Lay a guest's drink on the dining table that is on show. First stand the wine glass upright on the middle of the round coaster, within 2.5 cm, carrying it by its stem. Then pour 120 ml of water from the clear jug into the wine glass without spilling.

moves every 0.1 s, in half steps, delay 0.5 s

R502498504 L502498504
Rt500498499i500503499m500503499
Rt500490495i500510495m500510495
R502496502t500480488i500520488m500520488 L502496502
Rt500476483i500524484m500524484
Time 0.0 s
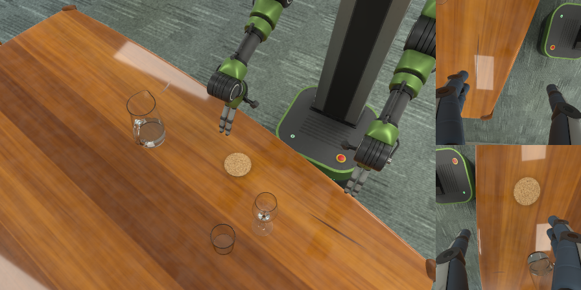C559 R499785454500600500448500414126t500425646i512574647m488574647e532699508 L594786397500600500551500586126t500575645i512426647m488426647e627699452

Rt500480486i500520486m500520486
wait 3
R500498504t500501500i500499500m500499500 L500498504t500499500i500501500m500501500
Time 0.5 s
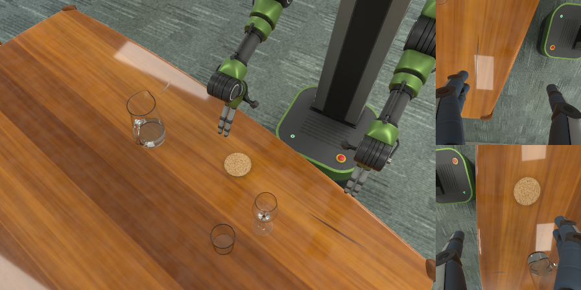C559 R499786454500600500448500414126t500412639i512586640m488586640e532699508 L594786397500600500551500586126t500575645i512426647m488426647e627699452

R494500506498496506500t500506504i500494504m500494504 L496502502498496506500t500491500i500509500m500509500
R484500507498492510500 L488504501497490514500t500488500i500512500m500512500
R470500509495486518500i500494503m500494503 L476508499495482524500t500489500i500511500m500511500
R457500510495482524500t500504502 L464510496492476532500t500489500i500511500m500511500
R447500513495478530500t500502501i500498501m500498501 L454508494492472538500t500489500i500511500m500511500
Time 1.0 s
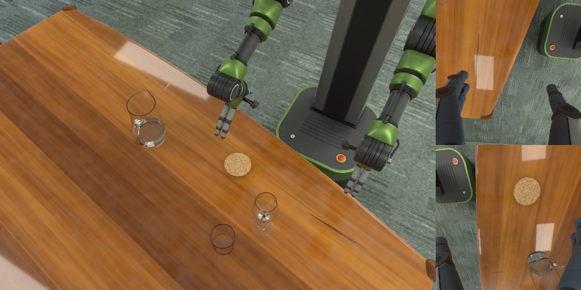C559 R499785454500600500448500414126t500397627i512602629m488602629e532699508 L594785397500600500551500586126t500575645i512426647m488426647e627699452

R441496515494476534500t500509505i500494504m500494504 L446504493492470542500t500489500i500511500m500511500
R435490515494474538500t500501501i500501500m500501500 L442498493492470542500t500489500i500511500m500511500
R433484517494474538500i500501499m500501499 L438492493492472544500t500489500i500511500m500511500
R431480517494476538500i500502498m500502498 L436486493492472546500t500489500i500511500m500511500
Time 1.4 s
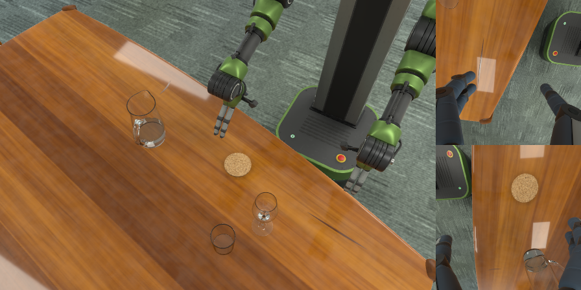C559 R496786454495600499453496412126t500403631i512594633m488594633e533701510 L591786396493600498546505589108t500563646i512438647m488438647e628700452

R431476519496476538500i500501499m500501499 L434480493492474546500t500498500i500502500m500502500
R431470519496476540500 L432474493492474546500t500487498i500510499m500510499
R431466519496476540500 L430468493492474546500t500499500i500501500m500501500
R431462523496478540500 L430462493492474548500t500487498i500510499m500510499
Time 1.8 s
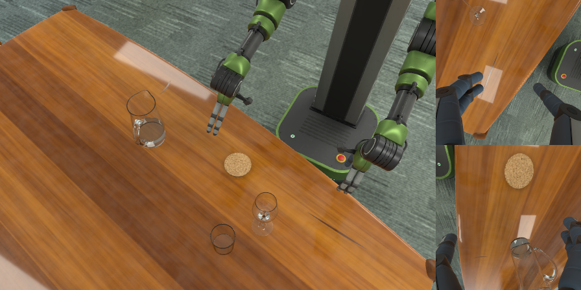C559 R486785456478597494466486407126t500408634i512592635m488592635e536705514 L582787395473596491529517594082t500550646i512451647m488451647e632704455

R431456523498478540500 L430456495492476548500t500501500i500501500m500501500
R431452525498478540500 L432450495492476548500t500501500
R433448525498478540500 L434446497492476548500
R435444527498478542500 L436442497494476548500
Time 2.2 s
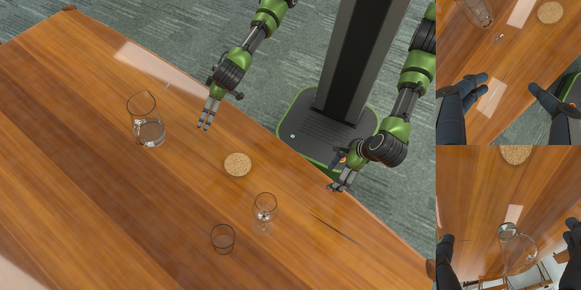C559 R475782458460591487482478404126t500405633i512593634m488593634e538710520 L571784393452586482510526596062t500540645i512460647m488460647e635708460

R437440527500480542500 L438438499494476548500i500499500m500499500
R439438529500480542500 L440434497494476548500
R441434529502480540500 L444430499492476548500
R443432529502478540500 L448428499492474548500
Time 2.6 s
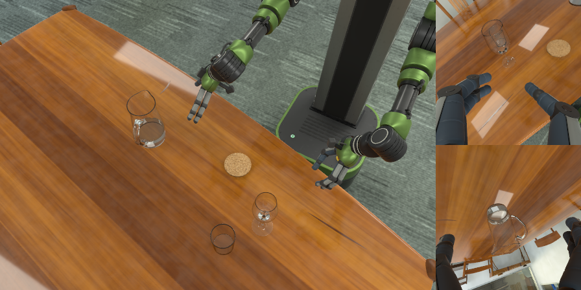C559 R463775461444580480499475403126t500405633i512593634m488593634e541714527 L560778391436571471490530595057t500538645i512463646m488463646e637712465

R445430529502478540500 L452426502494474548500
R449428530502478540500 L456426504494474546500
R453426530502478540500 L462426504496472546500
R456426532502478540500 L468428506496470544500
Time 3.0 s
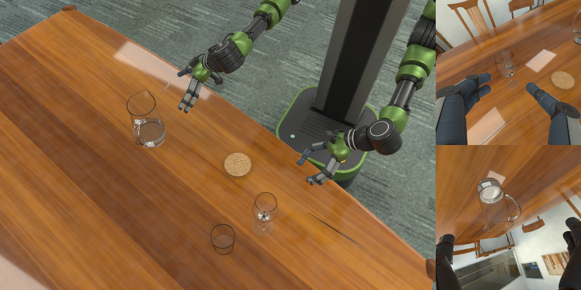C559 R454767464432568473514476404126t500405633i512593634m488593634e544718533 L550769391426555461473528592059t500539645i512463646m488463646e639715470

R461426530504478540500 L474430507496468544500
R466430530504478538500 L478434509496468540500
R471432527504478534500 L483442511498468538500
R479444523503480528500 L489454512501470530500
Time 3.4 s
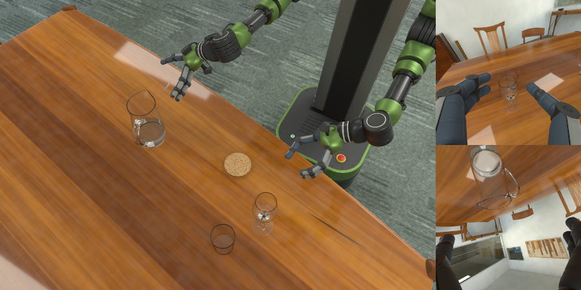C559 R443754469422551464532483407126t500405633i512593634m488593634e546721540 L541756390421531447452521585059t500539645i512462646m488462646e640718475

R485458517503484522500 L495470512501476524500
R493474512 L500480508501484514500
hold
L504496502
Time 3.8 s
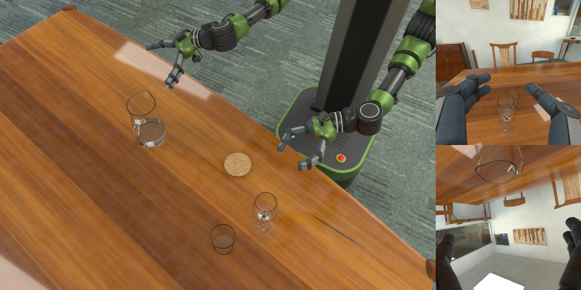C559 R437743473418535455545493411126t500405633i512593634m488593634e549723546 L536745391426512434435510575059t500539645i512462646m488462646e641720482

R504498502500500502500
hold
hold
hold
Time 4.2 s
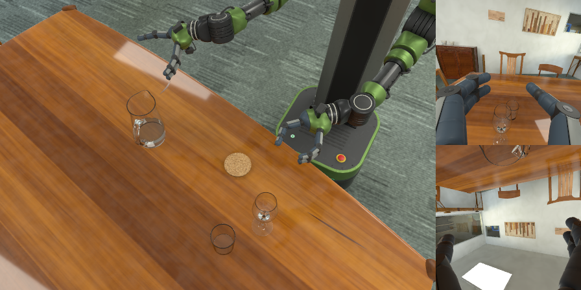C559 R434737476418527449553499415126t500405633i512593634m488593634e551724550 L535740392433504425425501567059t500539645i512462646m488462646e641722486

hold
R502496502 L504496502
hold
L504496502
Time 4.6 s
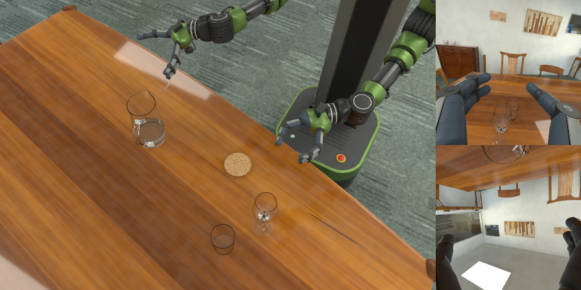C559 R434736476418526449553500415126t500405633i512593634m488593634e551724550 L535740392435504425424500566059t500539645i512462646m488462646e642722487

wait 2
L502500502
R504504502e498508498 L502506502e498506498
R504514502e498516498 L502514502e498516498
R504526502e498530498 L502526502e498528498
R502538500e498540498 L502536502e498540498
R502548500e498550498 L502548500e498548498
R502558500e498554498 L502558500e498554498
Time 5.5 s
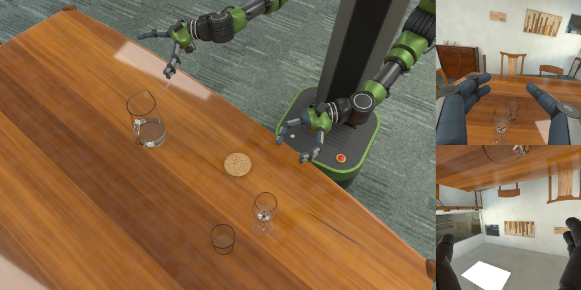C559 R434736476418526449553500415126t500405633i512593634m488593634e551724550 L536739392434504425425500566059t500539645i512462646m488462646e642722487

R502568502e498556498 L502568500e496556496
R502564502e498558498 L502564502e496556496
R502562502e498558498 L502564502e498556498
R502556502e498558498 L502558502e498558498
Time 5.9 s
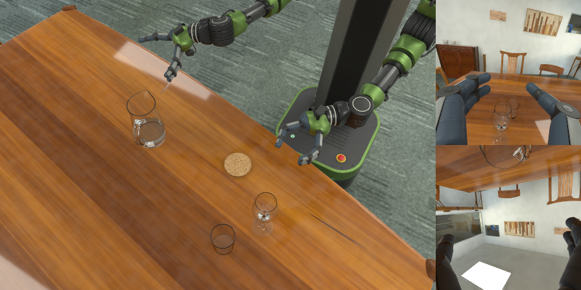C559 R434740476418526449553500415126t500405633i512593634m488593634e551727550 L536744392434504425425500566059t500539645i512462646m488462646e642725487

R502556502e498558498 L504558502e498558498
R502558502e498558498 L502556500e498558498
R502558500e498558498 L502558500e498558498
R502556500e498558498 L502556500e498558498
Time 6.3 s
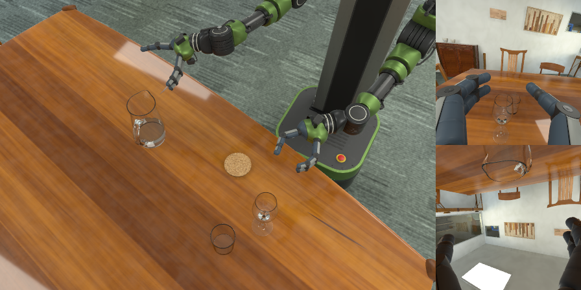C559 R434750476418526449553500415126t500405633i512593634m488593634e551736550 L536753392434504425425500566059t500539645i512462646m488462646e642734487

R502556500e498558498 L502558502e498558498
R502554502e498558498 L502556502e498558498
R502556502e498558498 L502558502e498558498
R502556502e498558498 L502556502e498558498
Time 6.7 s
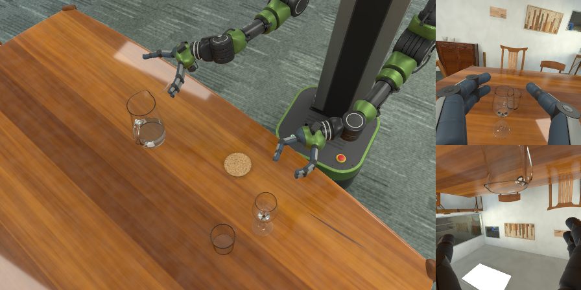C559 R434760476418526449553500415126t500405633i512593634m488593634e551745550 L536763392434504425425500566059t500539645i512462646m488462646e642743487

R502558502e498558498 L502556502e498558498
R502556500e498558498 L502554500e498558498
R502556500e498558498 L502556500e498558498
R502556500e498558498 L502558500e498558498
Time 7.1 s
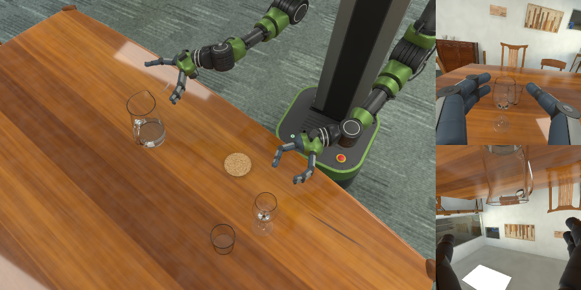C559 R434768476418526449553500415126t500405633i512593634m488593634e551755550 L536772392434504425425500566059t500539645i512462646m488462646e642752487

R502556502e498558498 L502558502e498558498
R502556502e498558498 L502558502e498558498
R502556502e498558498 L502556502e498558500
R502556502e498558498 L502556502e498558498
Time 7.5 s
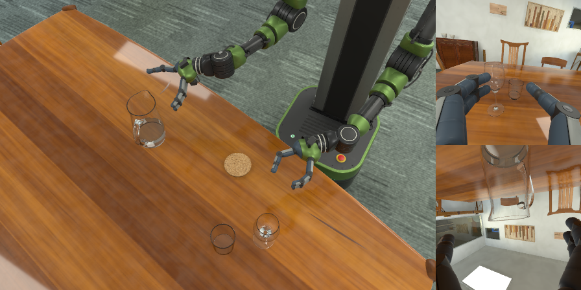C559 R434777476418526449553500415126t500405633i512593634m488593634e551764550 L536781392434504425425500566059t500539645i512462646m488462646e642762487

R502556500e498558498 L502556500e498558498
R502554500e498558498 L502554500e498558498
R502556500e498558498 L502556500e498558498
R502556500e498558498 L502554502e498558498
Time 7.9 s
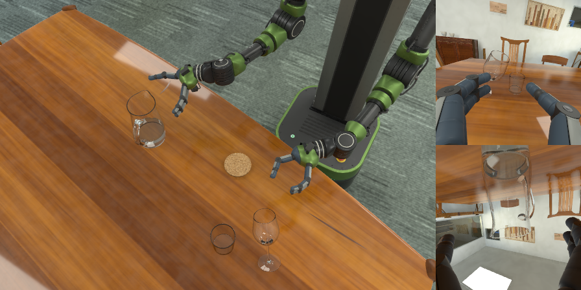C559 R434788476418526449553500415126t500405633i512593634m488593634e551773550 L536791392434504425425500566059t500539645i512462646m488462646e642771486

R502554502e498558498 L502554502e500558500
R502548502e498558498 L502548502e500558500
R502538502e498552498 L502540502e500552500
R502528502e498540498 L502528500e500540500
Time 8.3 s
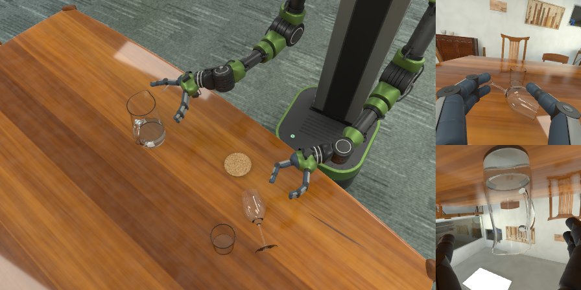C559 R434797476418526449553500415126t500405633i512593634m488593634e551782550 L536800392434504425425500566059t500539645i512462646m488462646e642780486

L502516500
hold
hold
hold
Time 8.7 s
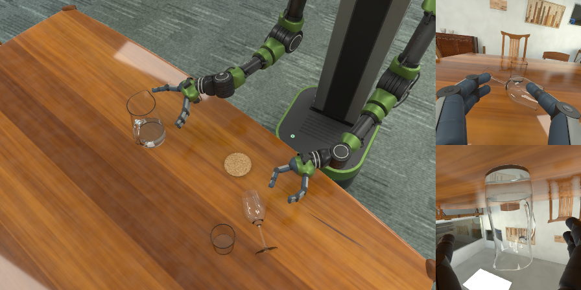C559 R434805476418526449553500415126t500405633i512593634m488593634e551791550 L536809392434504425425500566059t500539645i512462646m488462646e642789487

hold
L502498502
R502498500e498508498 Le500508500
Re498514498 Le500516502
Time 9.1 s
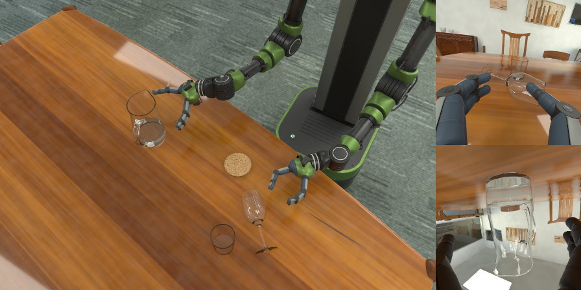C559 R434808476418526449553500415126t500405633i512593634m488593634e551796550 L536811392434504425425500566059t500539645i512462646m488462646e642794487

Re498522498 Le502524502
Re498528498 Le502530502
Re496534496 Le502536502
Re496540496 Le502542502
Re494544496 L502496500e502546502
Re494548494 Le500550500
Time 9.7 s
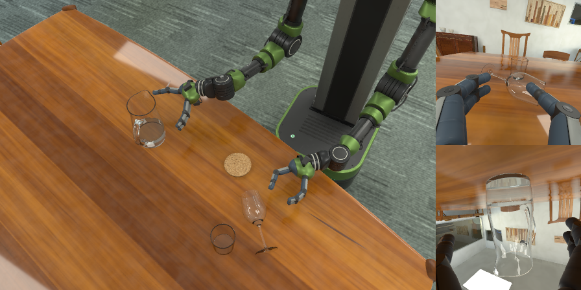C559 R434808476418526449553500415126t500405633i512593634m488593634e551797550 L536811392434504425425500566059t500539645i512462646m488462646e642795487

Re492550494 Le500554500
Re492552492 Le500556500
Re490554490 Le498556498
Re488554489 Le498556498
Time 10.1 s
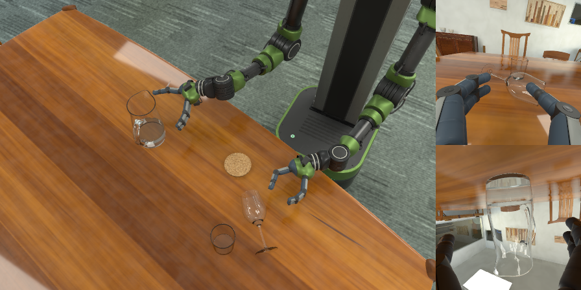C559 R434808476418526449553500415126t500405633i512593634m488593634e551802550 L536812392434504425425500566059t500539645i512462646m488462646e642800487

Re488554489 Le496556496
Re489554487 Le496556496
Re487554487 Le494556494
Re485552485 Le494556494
